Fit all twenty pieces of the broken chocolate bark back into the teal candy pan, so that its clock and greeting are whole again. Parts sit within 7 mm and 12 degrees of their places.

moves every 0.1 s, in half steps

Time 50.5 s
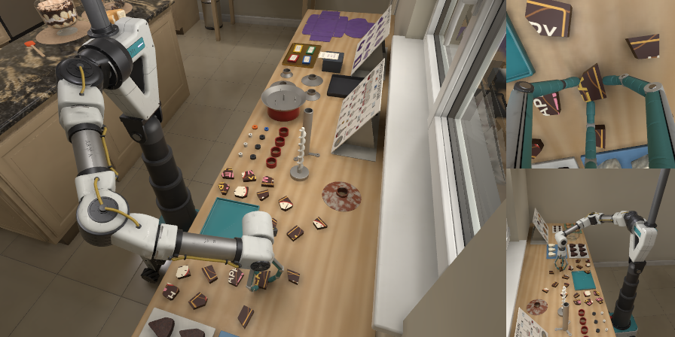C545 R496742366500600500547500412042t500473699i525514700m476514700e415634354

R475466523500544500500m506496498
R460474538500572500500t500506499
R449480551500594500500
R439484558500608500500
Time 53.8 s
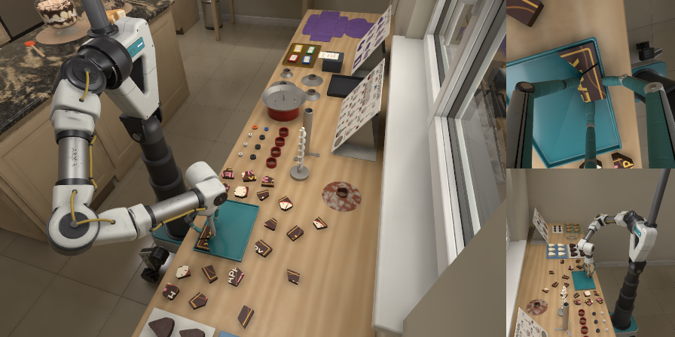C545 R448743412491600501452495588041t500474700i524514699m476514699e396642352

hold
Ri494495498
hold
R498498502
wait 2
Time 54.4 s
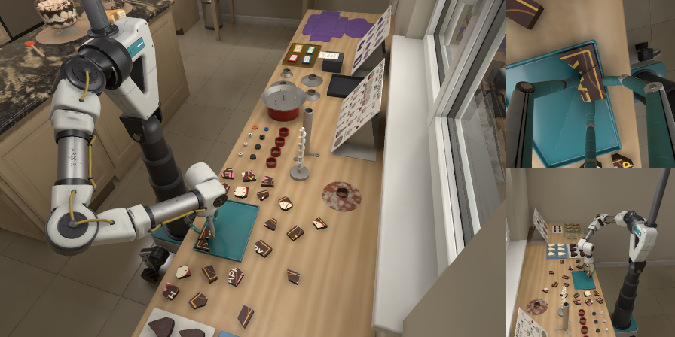C545 R448743411490600501452495588041t500474700i524514699m477514699e395642352

hold
Rt500504499i495496499m504497499
R498500502t500501500i498499500m501499500
Rt500499500i501500500m499500500
Rt500499500i501501500m499501500
R500494502t500498500i502501500m498501500
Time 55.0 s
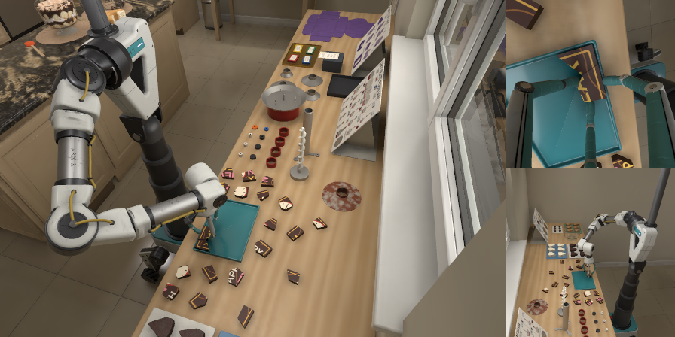C545 R448743411490600501452495588044t500473700i525515699m475514700e395642352

R500490502500500498500t500498500i502501500m498501500
R498478502500500494500t500493500i505503500m495503500
R500470508500498492500t500491500i507504500m493504500
R514470527499494490500i505503500
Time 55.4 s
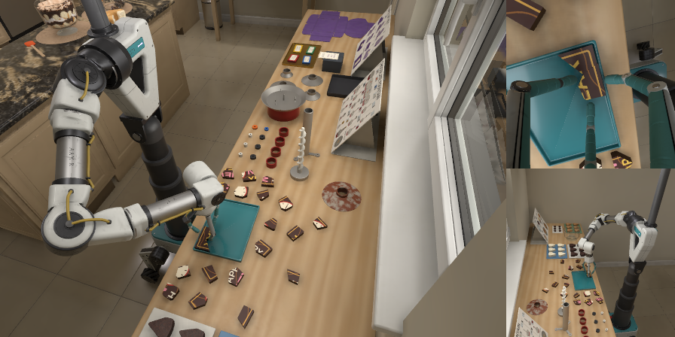C545 R448740411493600501452496588055t500466700i530517699m471517700e394641351

R533478556500490492500
R554486597500482492500e578540534
R564490633500478494500i501500500e609558556
R557494657500474494500e622566573
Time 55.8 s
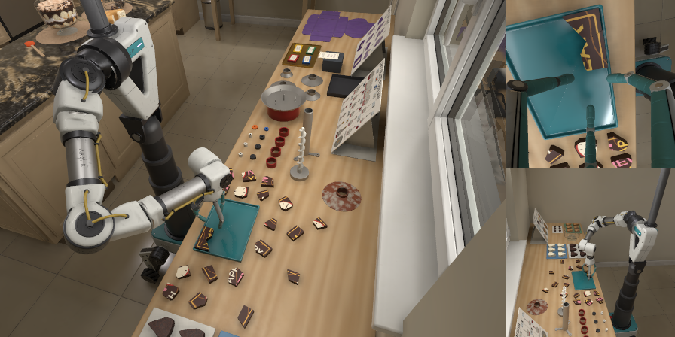C545 R456738425497600501444498583061t500463700i532519699m468519700e405647356

R542496668500472494500e621566587
R520500667500472496500
R499504658500472496500
R488510631500478498500
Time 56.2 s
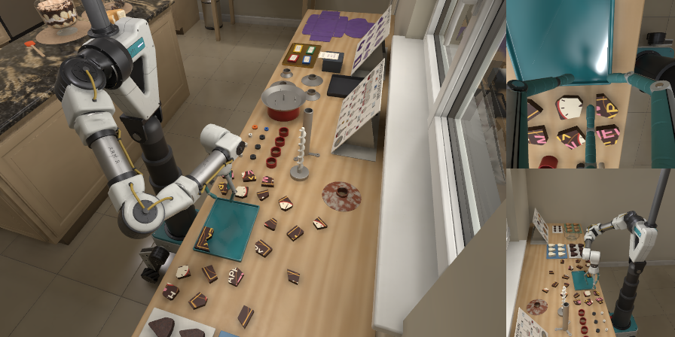C545 R461738450499600500433500574062t500463700i532518699m468519700e426658373

R482512599500482498500
R487508557500490500500
R492504527500494500500
hold
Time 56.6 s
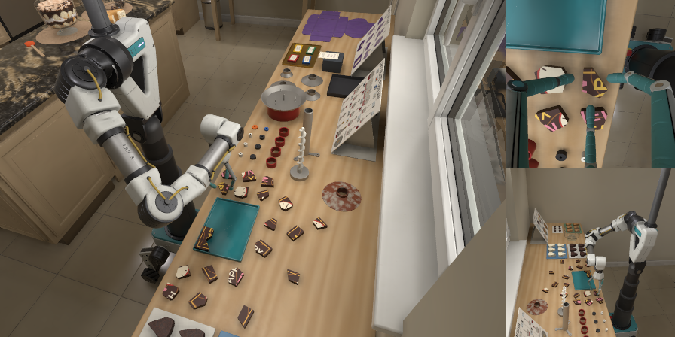C545 R459740466500600500425500567062t500463700i532518699m468519700e432664382

hold
hold
R498512504t500503500i498499500m503499500
R496524504t500505500i496498500m504497500
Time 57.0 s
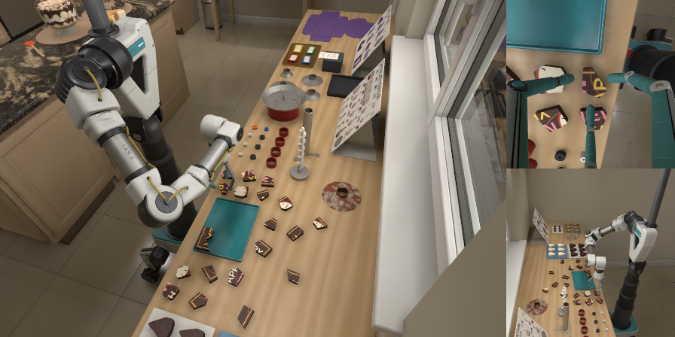C545 R459740466500600500425500566061t500463700i532518699m468519700e432664382

R496528504t500505500m504497500
R498522504t500506500i496498500m504497500
R500512504t500506500i496498500m505498500
R500506502t500506500i496498500m505498500
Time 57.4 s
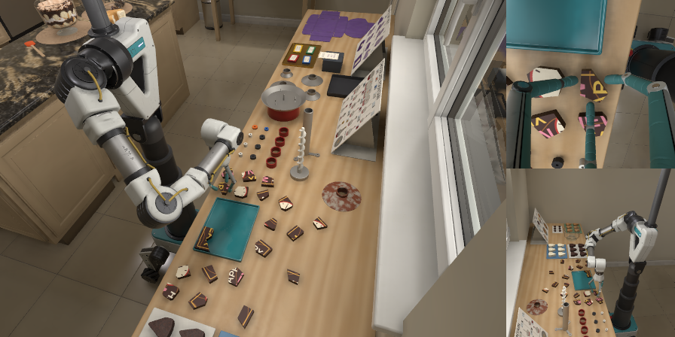C545 R459744466500600500425500566050t500470700i528516699m472515700e431665383

Rt500506500i496498500m505498500
Rt500506500i496498500m505497500
R498498502t500506500i496498500m504497500
R498494502t500506500i496498500m505497500
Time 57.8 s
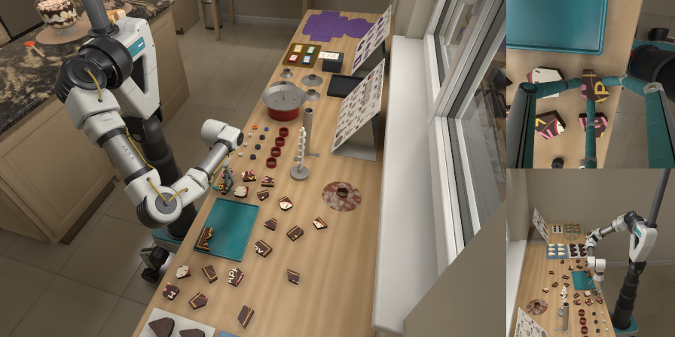C545 R459745466500600500425500566037t500478700i523514699m479513700e431665383

R498480502t500502499i498499499m503498499
R498464498t500505498i493495498m507496498
R499458476
R497464446500502500500
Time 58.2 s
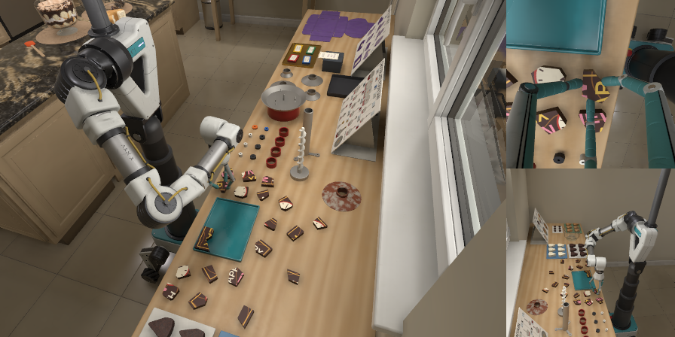C545 R459740465500600500425500566034t500479699i523513699m480512700e431664381

R497472406500504500500m507497498
R493478376500504500500i493496498e428436402
R492484358500506500500e412426397
R491490352i492496498
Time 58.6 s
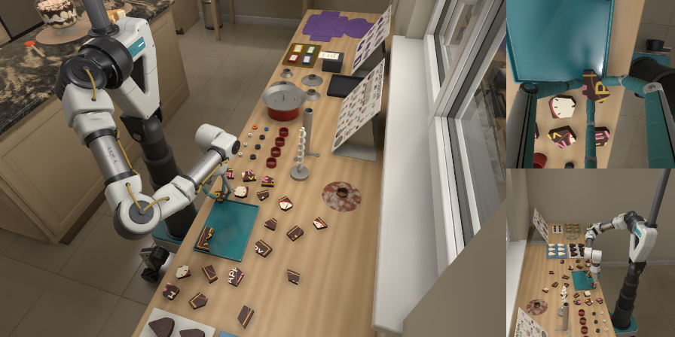C545 R458737446500600500427500568034t500479699i523513699m480512700e420654366

R489494352500506502500
R487498352m507498498
R486502355500506500500
R486504359
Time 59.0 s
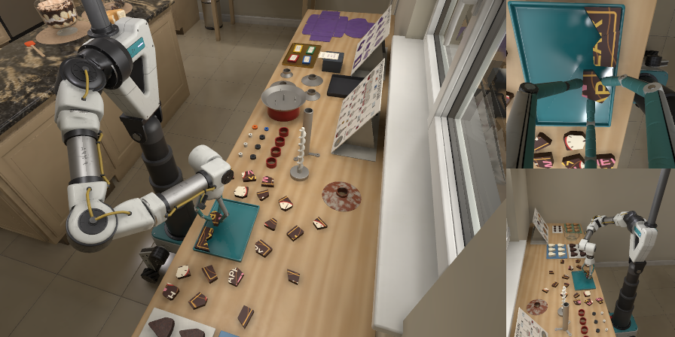C545 R456736420500600501429499570034t500480699i523513699m480512699e402642353

R487504377498504500500
R490502404498504500500
R495500444
R499500476
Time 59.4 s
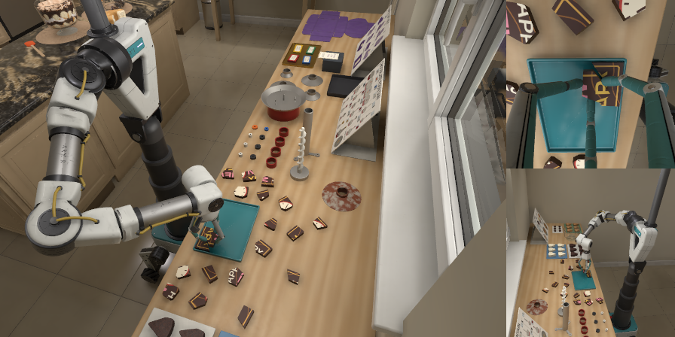C545 R455737401500600500430500572034t500480699i523513699m480512699e391635348

hold
hold
hold
R502500500500502500500
R506504498502502502500
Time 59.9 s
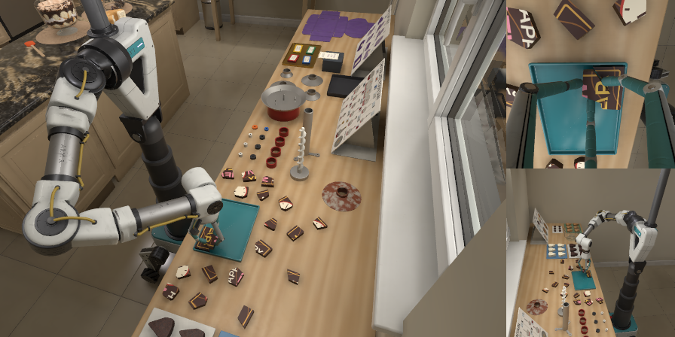C545 R455738400500600500431500572034t500480699i523513699m480512699e390634348

R508508498502502506500
R506510500505502510500
R506512500505502514500e524504505
R504516500505500518500e529510508
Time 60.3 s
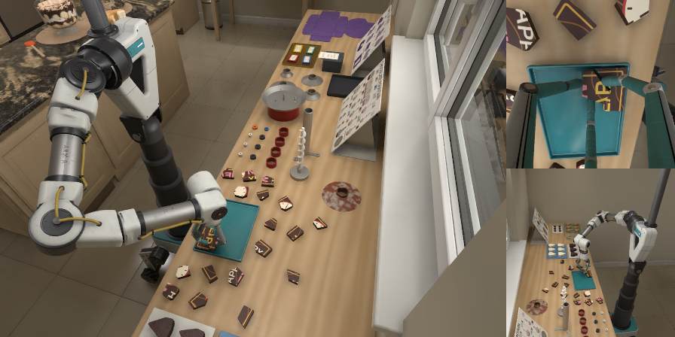C545 R456740400495600502432495573034t500480699i523513699m480512699e393636349

R506512500503500516500
R502508500503500514500
R498502502502500508500
R494500500
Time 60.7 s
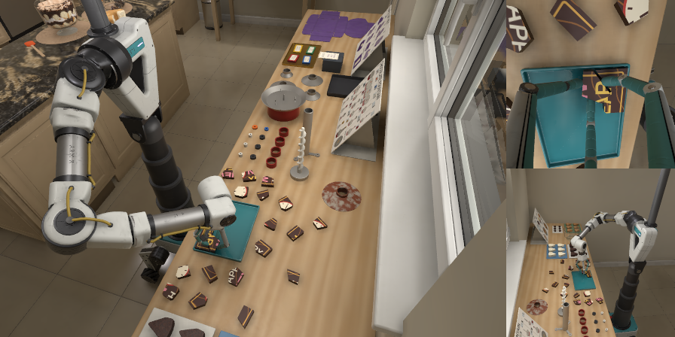C545 R456742400486599505433487573034t500480699i523513699m480512699e397638350

R492498502
hold
R494496502
hold
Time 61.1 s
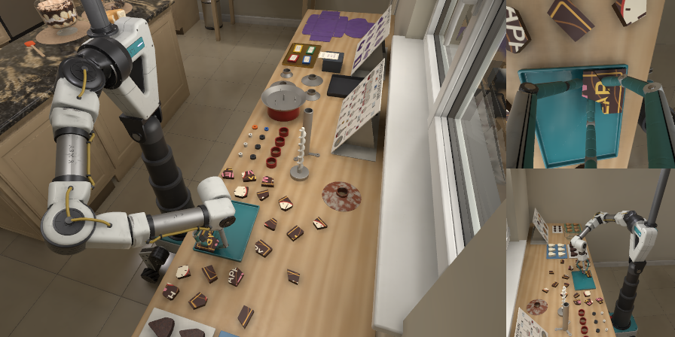C545 R455742400486599505433487573034t500480699i523513699m480512699e397637350

hold
R498498502
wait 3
Rt500502500i496498499m504499499
R498500502t500499500i500500501m501500500
Ri501501500m499500500
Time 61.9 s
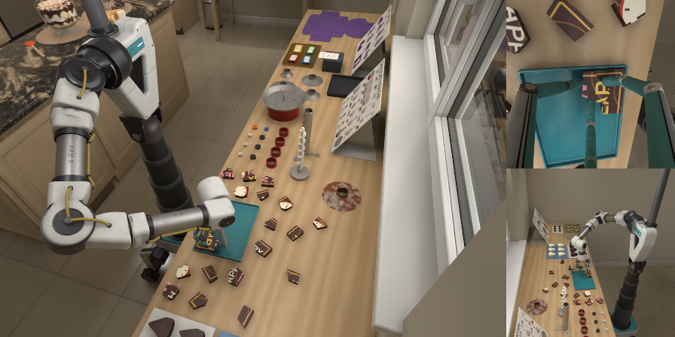C545 R455742400486599505433487573035t500479699i523514700m480512700e396637350

Rt500498500i501501500m498501500
R500496502t500498500i502501499m498501500
R500490502t500497500i502501500m498502500
R498482502498500494500t500490500i507504500m493504500
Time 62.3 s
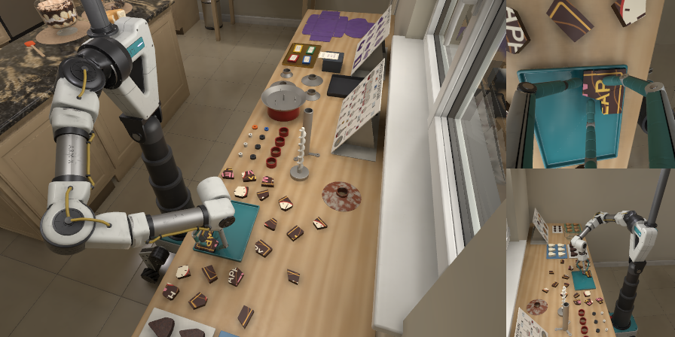C545 R455742399486599505433487573040t500476699i525515699m477514700e396637350

R500476504495502488500t500485500i511506500m489506500
R525476509493506486500t500486500m490505500
R559482515493514488500i505502500
R603488522495524490500i500499500
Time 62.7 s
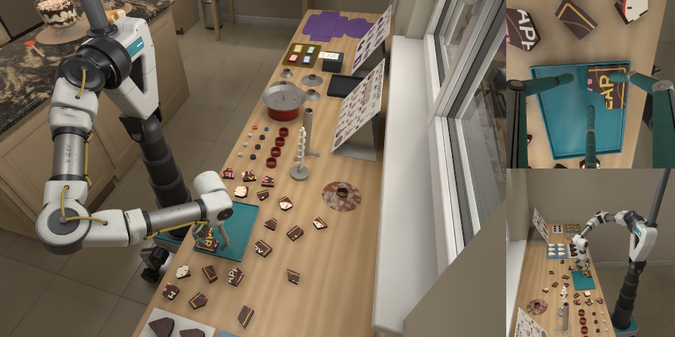C545 R459738400493600502434493575066t500461699i536521699m467519700e397636350

R638490526495534490500i499499500
R656492529495538490500
R662492531496540492500e613530552
R662496531496540494500
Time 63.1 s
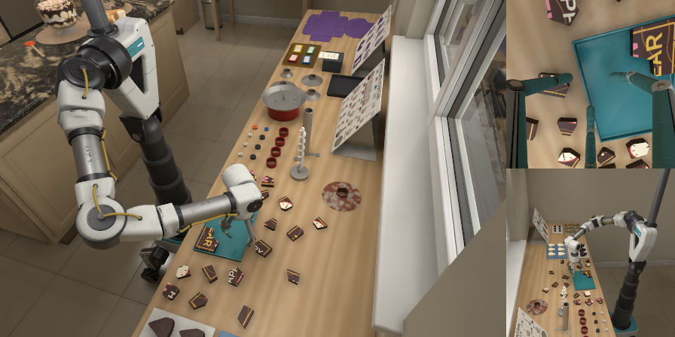C545 R485737404498600501452498587066t500460699i535520699m466520700e414643357

R662498529498540496500
R662502529498538496500
R658504529498538496500
R636508526498532496500
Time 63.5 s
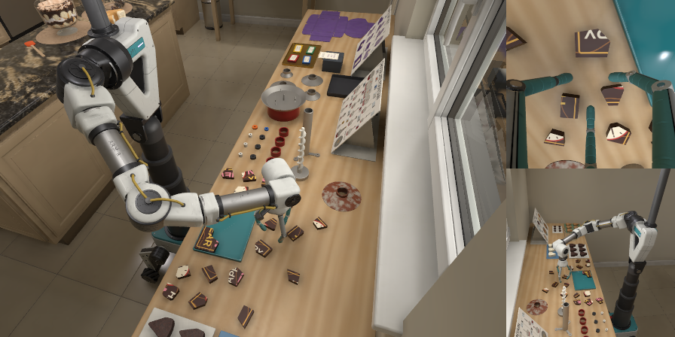C545 R510738408499600501471499596066t500460699i535520699m466520700e435646371

R607510522498526496500
R563506512498516496500
R528502504
hold
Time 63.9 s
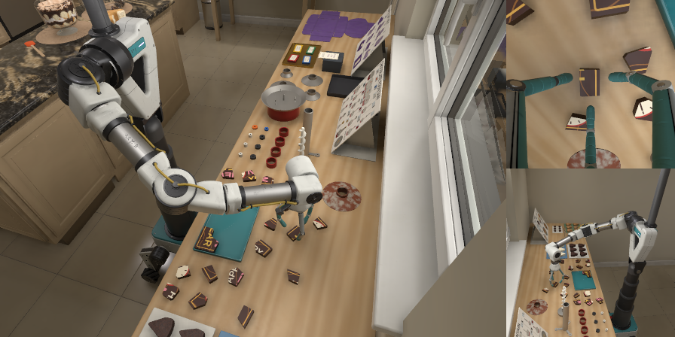C545 R527740411499600500485500599066t500460699i535520699m466520700e446647381

R498498502500500498500
hold
R498498504
hold
R498504502t500505500i496498500m505497500
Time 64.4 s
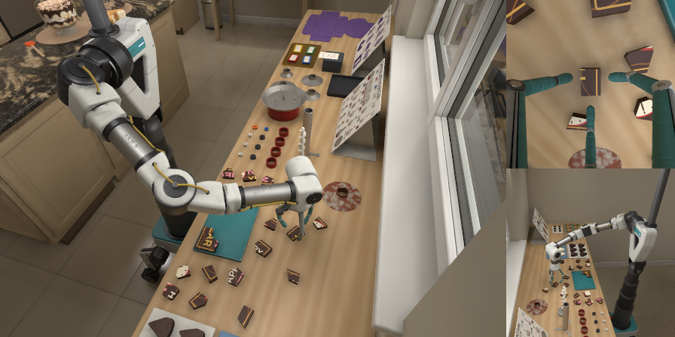C545 R528740411500600500485500599066t500460699i535520699m466520700e446647381

R500516502
R498526502t500505500i496498500
R498526502t500505500i496498500m505497500
R498516502t500505500i496498500m505497500
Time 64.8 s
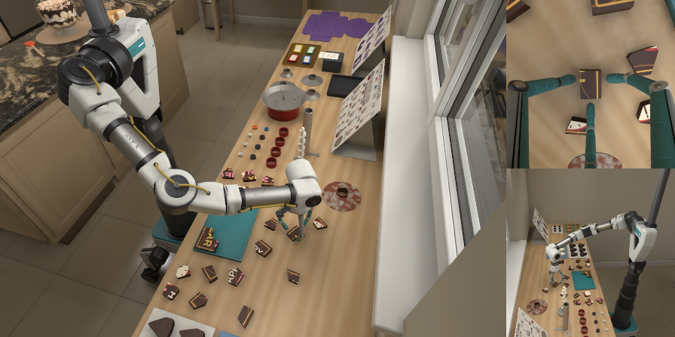C545 R528743411500600500485500599055t500466699i531517700m471517700e446649382

R498506502t500505500i496498500m505497500
Rt500505500i496498500m505497500
Rt500505500i496497500m505497500
Rt500505500i496497500m505497500
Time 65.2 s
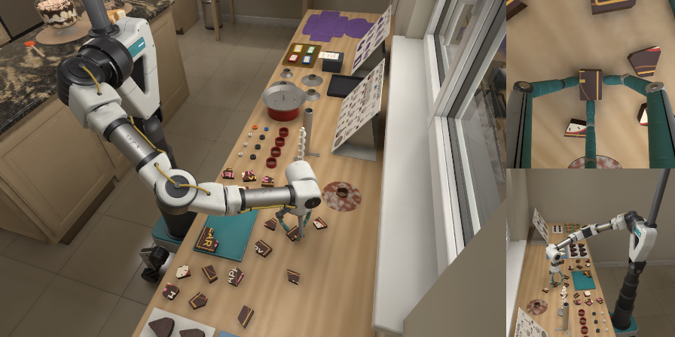C545 R528745411500600500485500599042t500473699i526515700m478513700e446649382

Rt500505500i496498500m505497500
R500488502t500502499m503498499
R500470502t500504498i493496498m507496497
R486458505500496500500
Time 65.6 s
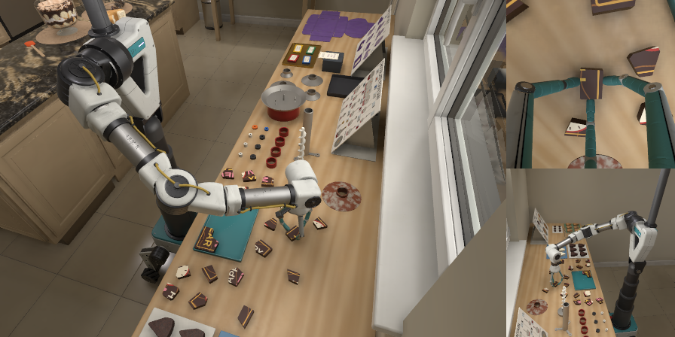C545 R528743411500600500485500599038t500474699i524514700m480511700e446648382

R460460508500492500500t500506499i493495498
R423470514500484500500t500505500i495495499m502499500
R387478521500476500500t500503500i497498499m502498500
R365482524500470502500t500502500i498499500m503498500
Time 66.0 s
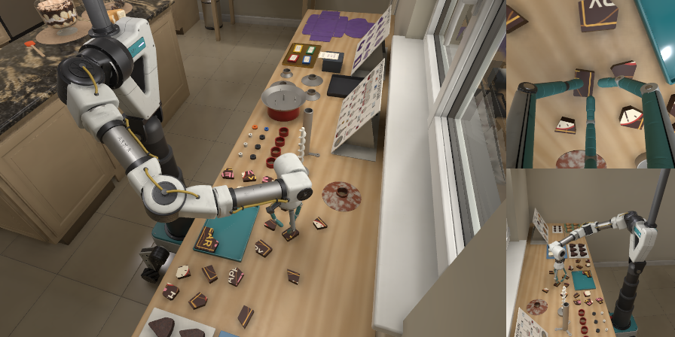C545 R517738413501600500477501597027t500479699i518510698m484509698e438647374

R359486526500470502500t500500501i500501501m499500501
R397492520500478502500t500502501i498499501m502499501
R447496513t500503501i498499501
Rt500504500i497498500m503498500
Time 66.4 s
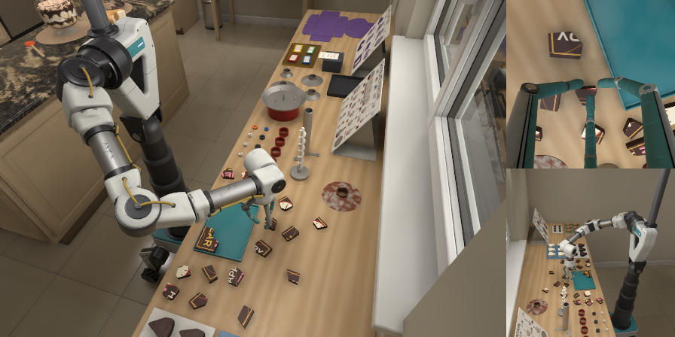C545 R498736416501600499464501593023t500481699i517510699m486508699e427646365

Rt500505500i496498500m503498500
Rt500505500i496498500m503498500
Rt500505500m503498500
R498498502t500505500i496498500m503498500
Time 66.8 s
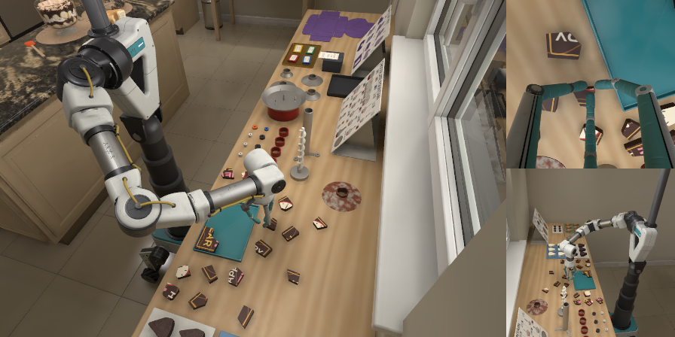C545 R498736416500600500464500593014t500487699i513507699m489506699e427646365

Rt500505500i496498500m503498500
Rt500505500i496498500m503499500
Rt500505500i496498500m503499500
R500498502t500496500i501500500m498502500
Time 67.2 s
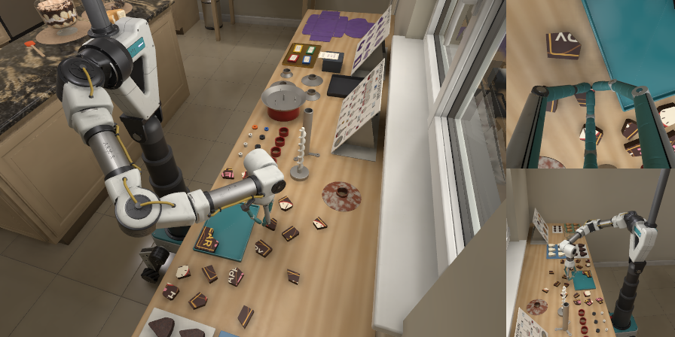C545 R498736416500600500464500593003t500494699i508505699m493504699e427646365

R520500499500506500500t500489500i507503500m492504500
R546502493500516500500t500484500i512507500m488507500
R581504485500528500500t500483500i514508500m485508500
R609506478500536500500t500483500i515509500m485509500
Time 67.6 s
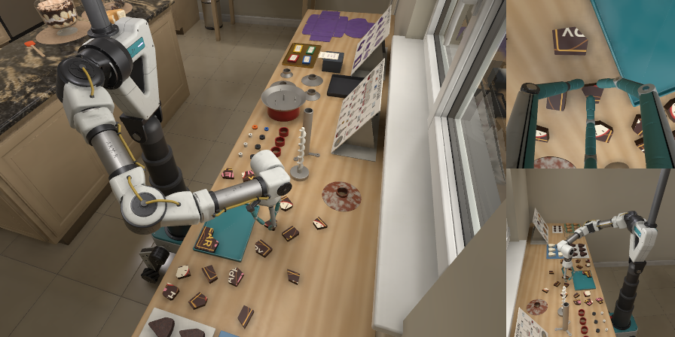C545 R505737415500600500471500596030t500478700i518511699m482510699e431647368

R611510478500536500500t500483500i515509500m484509500
R597514482500532500500t500488500i512507500
R562512490498522498500
hold
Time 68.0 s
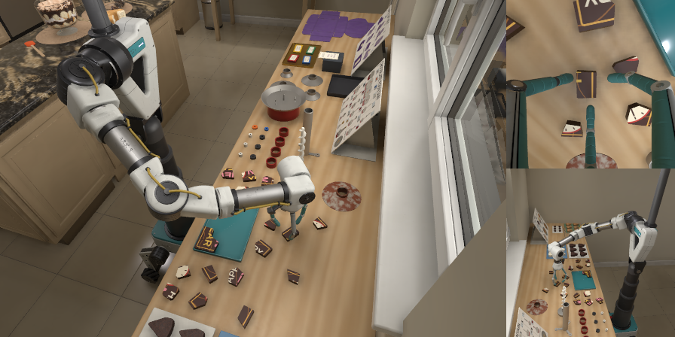C545 R522740411499600501490499600065t500461700i534520699m467519699e442648378

hold
R498496500500500498500
hold
hold
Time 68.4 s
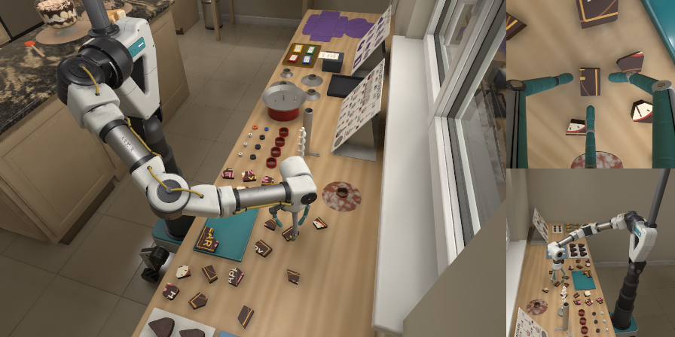C545 R523740411500600500491500600066t500461700i534520699m466519699e442648378

R500510502t500502500i499499500m501500500
R500522500t500505500i496498500m504498500
R500528500t500505500
R500522502t500505500i496498500m504498500
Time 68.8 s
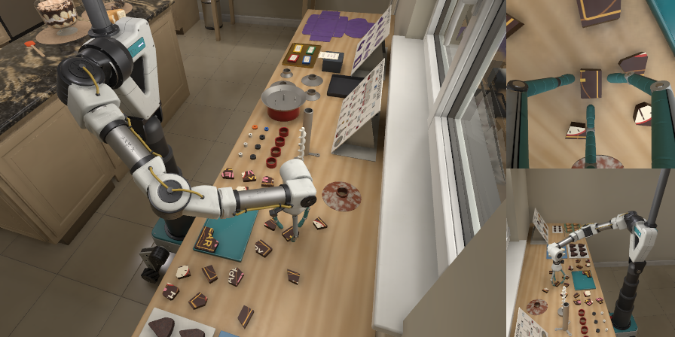C545 R524743411500600500491500600059t500465700i532518699m469518699e442649379

R498512502t500505500i496498500m504498500
R498504504t500505500i496498500m504498500
Rt500505500i496498500m504498500
Rt500505500i496497500m504498500
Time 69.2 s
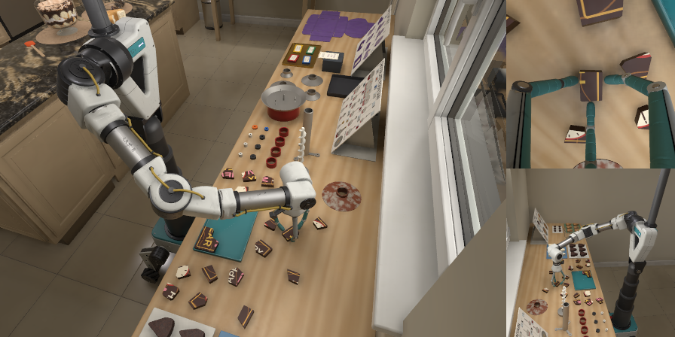C545 R523745411500600500491500600048t500471700i527516699m473516699e442650380

R498498502t500505500i496497500m503498500
R498494502t500505500i496497500m503498500
R498480502t500501500i500500501m503498500
R494462502t500502500i498499500m501499500
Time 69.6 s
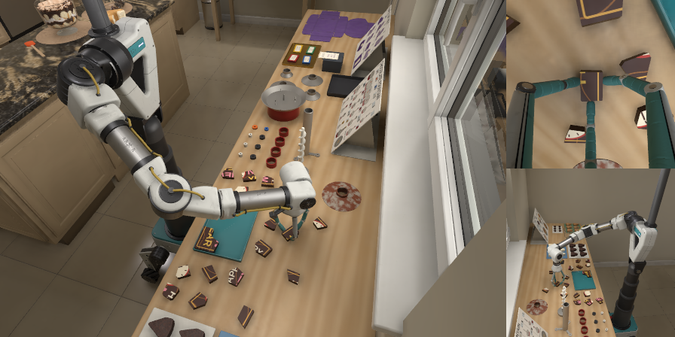C545 R523744411500600500491500600042t500474700i525515700m476514699e442650379

R468458508500492500500t500506498i492495497m506496498
R435464514500484500500i491494497
R393472520500472500500t500507498m507497498
R361478526500464500500m506497499
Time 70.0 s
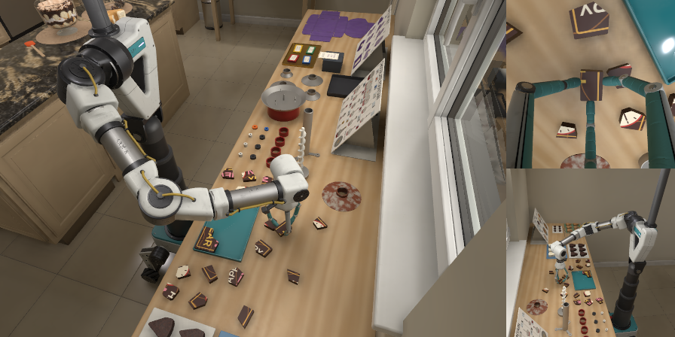C545 R515738413501600500483500599039t500476699i524514699m477513699e436648372

R340484531500460502500
R334490534500458502500
R332496534500458502500
R334498534500456502500
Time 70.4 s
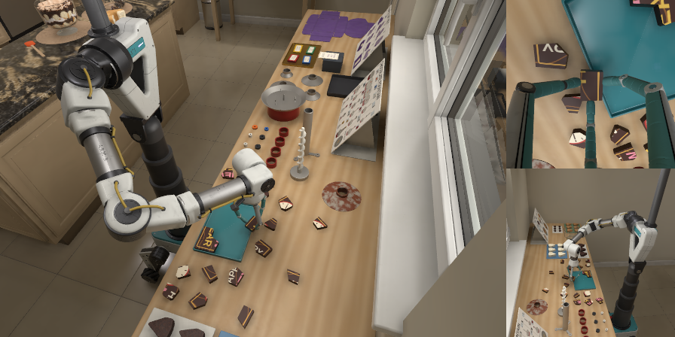C545 R487736418501600500460501592039t500476699i524514699m477513699e420646361

R334502534500456502500e417480457
R338504533500458502500
R360504530500464502500
R389504524500472502500
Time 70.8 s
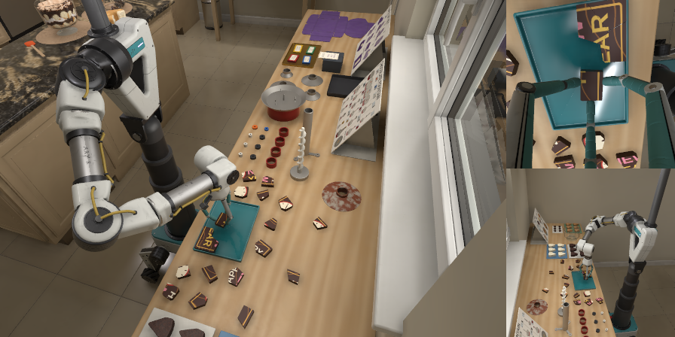C545 R459737423501600500438501579039t500476699i524514699m477513699e406644355

R433502516
R468500508500492502500
Ri493494499m507498499
hold
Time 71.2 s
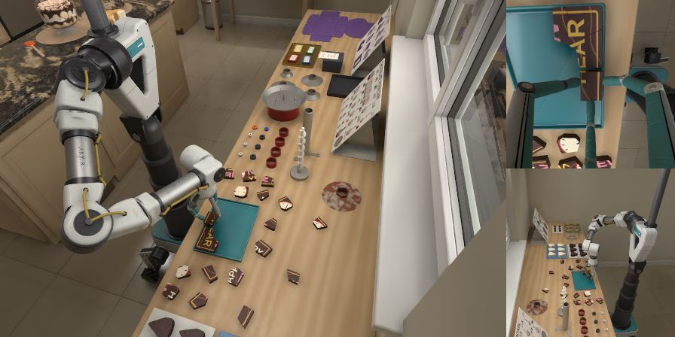C545 R451737424501600500432501574039t500476699i524514699m478513699e402643353

R500498502500500502500
hold
hold
R502500504500502500500t500505499i492494497m505496498
